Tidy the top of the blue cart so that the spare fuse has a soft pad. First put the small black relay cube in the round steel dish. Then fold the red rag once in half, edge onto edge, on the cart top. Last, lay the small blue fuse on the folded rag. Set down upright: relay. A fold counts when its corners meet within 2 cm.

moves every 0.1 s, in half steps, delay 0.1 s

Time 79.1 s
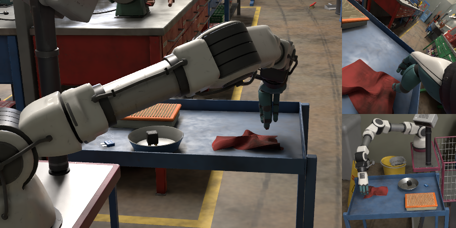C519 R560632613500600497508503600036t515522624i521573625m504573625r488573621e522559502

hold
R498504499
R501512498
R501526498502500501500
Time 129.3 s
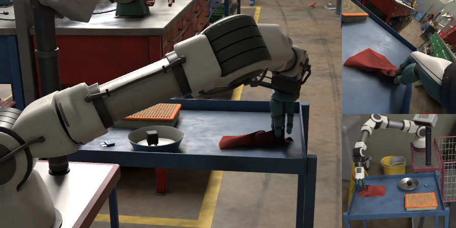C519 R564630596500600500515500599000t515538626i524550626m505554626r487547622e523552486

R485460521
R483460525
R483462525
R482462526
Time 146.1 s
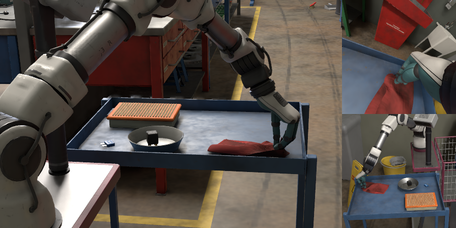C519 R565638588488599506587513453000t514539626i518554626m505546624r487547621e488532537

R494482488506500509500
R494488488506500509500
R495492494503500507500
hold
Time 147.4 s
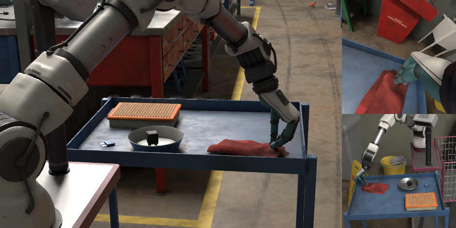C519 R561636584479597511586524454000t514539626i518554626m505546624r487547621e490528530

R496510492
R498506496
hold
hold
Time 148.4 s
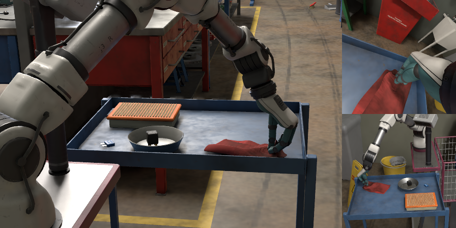C519 R561638582481598510586521454000t514539626i518554626m505546624r487547621e488527531

R494496491t503521493i503489496m499502499r500506501
Rt502501498i502501499m499514501r500511500
Rt501487498i502511499m499518501r500519500
Rt501483499i500513499m500514501r501514500
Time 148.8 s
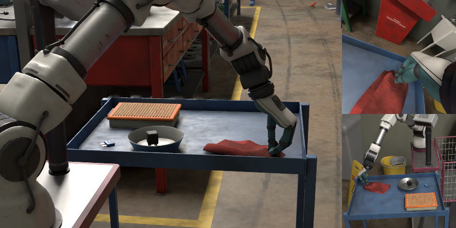C519 R560637581482598510586520454000t514540625i520555626m504554624r487555622e487526531

Rt500486499i501513499m500511500r501510500
Rt500494500i500506500
Rt500499500
hold
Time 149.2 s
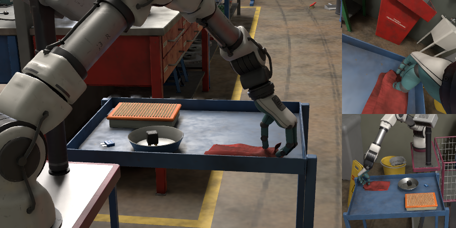C519 R560637581482598510586520454029t515524624i521569625m504568625r488568622e488526531

Ri500499500
R498496499
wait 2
R498490499
R500480500498500496500
R502466501497500491500
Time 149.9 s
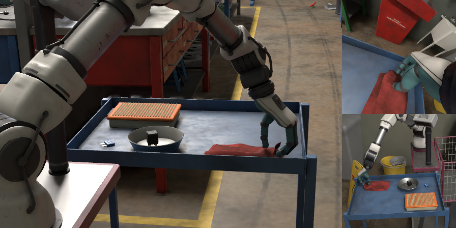C519 R560636581483598509586519453029t515525624i521568625m504569625r488568622e487526531

R505456503495500487500
R515456506490500483500
R523464509488500479500
R520474509491500482500
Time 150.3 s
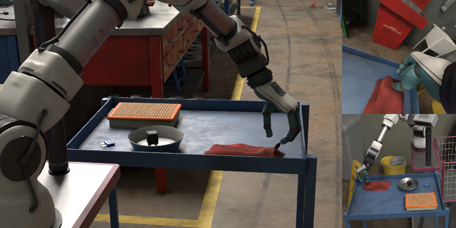C519 R564628582495600503588506453029t515525624i521568625m504569625r488568622e482524535

R513482506495500489500
R506490502496500495500
hold
hold
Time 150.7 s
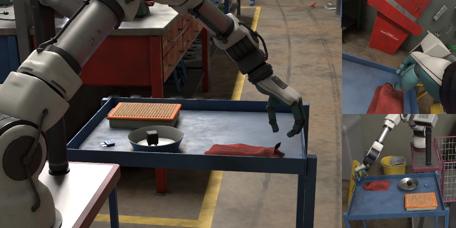C519 R566626583500600500588500453029t515525624i521568625m504569625r488568622e481525537

hold
Rt500499500i500502500m500499500
Rt500492501i499511502m500492496r500495498
Rt500478502i497524502m501481479r501481485
Rt500471500i495531499m502477461r502471464
Rt501473497i496524496m502486460r502480455
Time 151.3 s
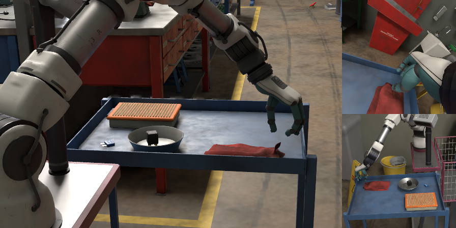C519 R566626583500600500588500453046t515509627i519587628m505553610r489553611e481525537

Rm501496474r501494464
Rt500492498r500500485
Rm500500496r500500494
Rr500500497
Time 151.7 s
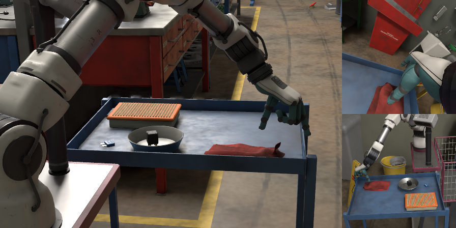C519 R566626583500600500588500453072t515488623i516605624m506544575r490540569e481525537

Rt500512501i499489501
R497496501501496498500
R496498502501488498500t500514501i500486501e504492488
R495498504500480500500t500513500i500487500e504490483
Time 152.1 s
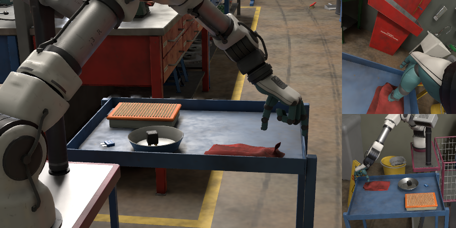C519 R566626583500600500589500455055t515499624i515594625m506544574r490540566e481524536

R495498504500474500500t500513500i500488500
R494498508500468500500t500512500i500489500
R494498508500464500500t500511500i500488500
R494498508500462500500t500510500i500488500
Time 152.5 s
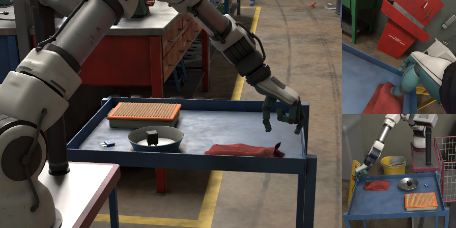C519 R566626585500600500597500474032t515514625i515578625m506544574r490540566e481521533

R493498507500464500500t500509500i500488500
R494500508500464500500t500509500i500495500
R494498508503464499500t500509500i500494500
R494498508503464499500t500502499i500495499
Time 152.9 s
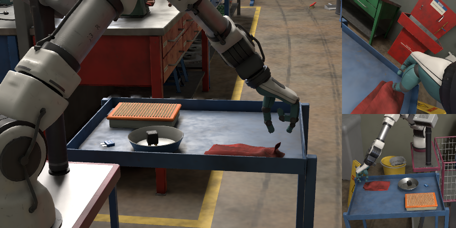C519 R565627587500600500600500501014t515526625i515567626m506544574r490540566e481519529

R494498508500464500500t501508498i502487497m500500498r500501498
R493498510500464500500t500503499i500496499m500499500r500501500
R495498507500462500500t501510498i501493498m500500498r500500498
R494498508500464500500t499498501i499503501m500500501r500500501
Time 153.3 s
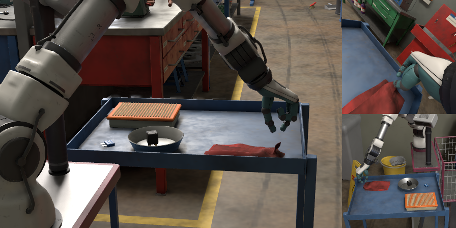C519 R564627589500600500596500528003t516533623i516558624m506543573r490541565e485517523

R494500508500464500500t500505499i501496499m500500499r500500499
R494500508502464501500t499496502i499506502m500500502r500500501
R495500507502464501500
R495500507500464500500t500496501
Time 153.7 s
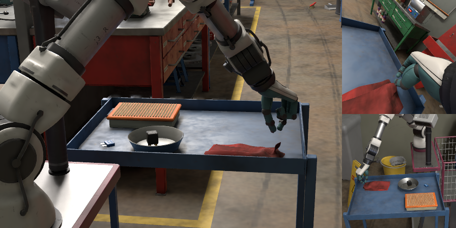C519 R563628590500600500585500552002t515534624i516559625m506543574r490540565e492518515

R494502508500464500500
R494502508502464501500
R495502507502464501500
R495502507502464501500
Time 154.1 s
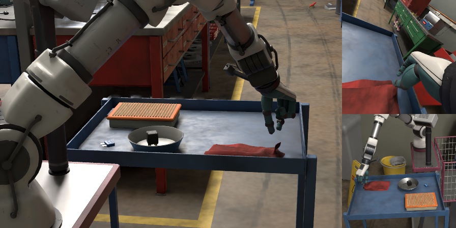C519 R562629592500600500568500573006t515531624i515562625m506544575r490540566e503524503

R493504510500464500500
R495508511500464500500
R496508509503464499500
R498508506503470499500
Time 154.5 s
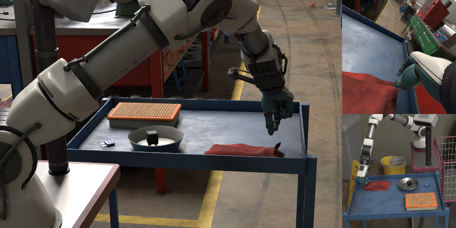C519 R562630594500600500546500589006t515531624i515562625m506544575r490540566e514536492

R497506505500478500500
R497504505500484500500
R496502502500490500500
R497498501
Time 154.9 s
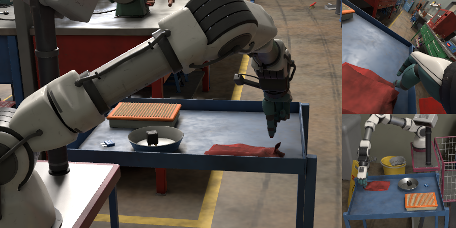C519 R562632595501600500532499595006t515531624i515562625m506544575r490540566e519543488

hold
hold
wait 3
R496498502
Re504508498
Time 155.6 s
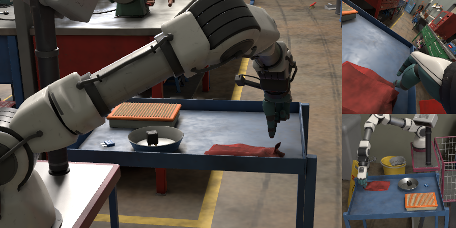C519 R561632595500600500531500595006t515531624i515562625m506544575r490540566e519543488

hold
hold
hold
R501502498497502501500t500498500i500502500
R502508494493502503500
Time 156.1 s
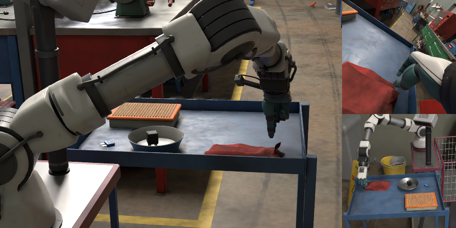C519 R561632596500600500531500595006t515531624i515562625m506544575r490540566e520544488

R503514492489504505500
R504518491487504505500
R504520491488504504500
R502522490492502502500
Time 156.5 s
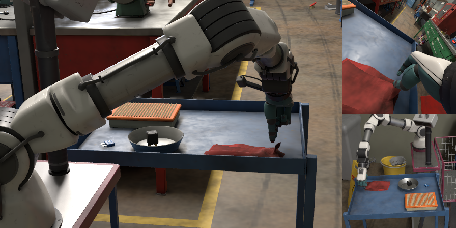C519 R562636594497600492534509594009t515530624i516563625m506544575r490540566e520546491

R499518494
R499512497
R498504499500502500500
R498500499
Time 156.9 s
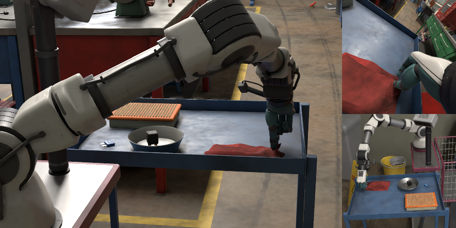C519 R563640592496599490534511593009t515529624i516563625m506544575r490540566e520547492

R497498501500500500500
hold
R498496499
R498490499i499501500
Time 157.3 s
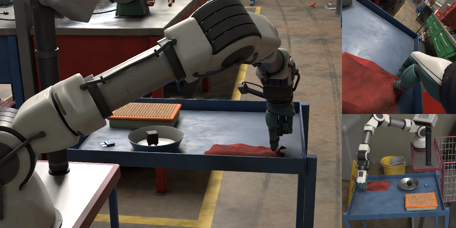C519 R563640592496599490535511593009t515529624i516563625m506544575r490540566e520547492

R498482499t500494500i499506500
R496474495501504498500t500490500i500510500
R494470491503510499500t500492500
R492474490504514498500i500505500
